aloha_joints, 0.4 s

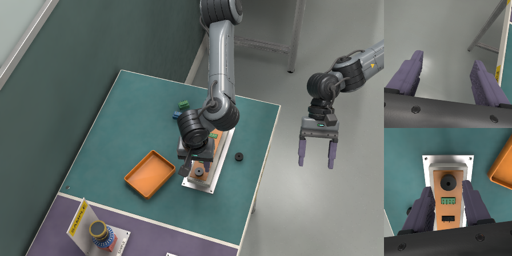R joints 64 -10 18 18 68 -67 113, 658 -234 104, 0 -1 -100, 2 -100 1, 40. L joints 36 26 -62 93 0 -65 -115, 622 87 124, 75 1 -66, 1 -100 0, 68. Torso joints 549. Base. Camera 1259 -64 1302, -51 -15 -85, -15 98 -8
[0.631, 0.447, -1.086, 1.616, 0.008, -1.128, -2.006, 0.72, 1.125, -0.173, 0.321, 0.312, 1.191, -1.173, 1.978, 0.43, 0.549, 0.000, 0.000, 0.000]

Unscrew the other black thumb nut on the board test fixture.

[0.630, 0.448, -1.086, 1.617, 0.009, -1.128, -2.006, 0.72, 1.111, -0.166, 0.332, 0.290, 1.118, -1.150, 2.038, 0.43, 0.549, 0.000, 0.000, 0.000]
